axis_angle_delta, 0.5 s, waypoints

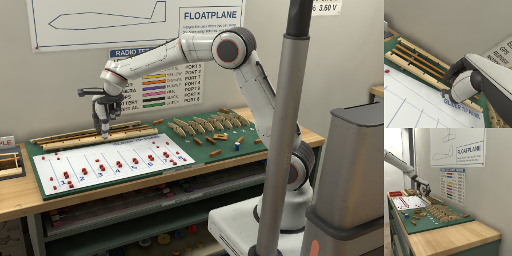R 674 357 63, 3 0 -100, 100 -6 3, 25, tips 22 43 177, 33 90 178, 9 90 178, -14 57 94, -30 55 84. Camera -654 720 669, 80 -45 -40, -47 -88 4

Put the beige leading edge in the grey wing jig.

position: -0.1 0.0 -2.2; rotation: -0.08 0.94 0.33 0.5; gripper: 2.6; index: 0.0 0.1 0.0; middle: 0.0 0.0 0.0; ring: 0.0 0.0 -0.1; little: 0.0 0.0 0.0
